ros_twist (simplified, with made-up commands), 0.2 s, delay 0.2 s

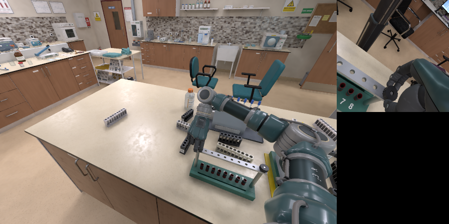R 416 -359 184, 1 0 -100, -62 79 0, 21, tips 14 29 124, 23 65 124, 6 65 124, -10 41 64, -22 40 58. Base. Head -29 35. Camera 131 -49 658, 71 -39 -58, -48 -88 0

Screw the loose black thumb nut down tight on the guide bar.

twist: {linear: {x: 0.001, y: 0.000, z: 0.002}, angular: {x: 0.00, y: 0.01, z: -1.05}}
gripper: {position: 0.005}
thumb: {thumb_x: 0.004, thumb_y: 0.019, thumb_z: -0.006}
index: {index_x: -0.001, index_y: -0.014, index_z: -0.003}
middle: {middle_x: -0.002, middle_y: -0.011, middle_z: -0.003}
ring: {ring_x: 0.000, ring_y: 0.000, ring_z: -0.006}
little: {little_x: 0.001, little_y: 0.003, little_z: -0.007}
cmd_vel: {linear: {x: 0.000, y: 0.000}, angular: {z: 0.00}}
head: {pan: 0.00, tilt: 0.00}
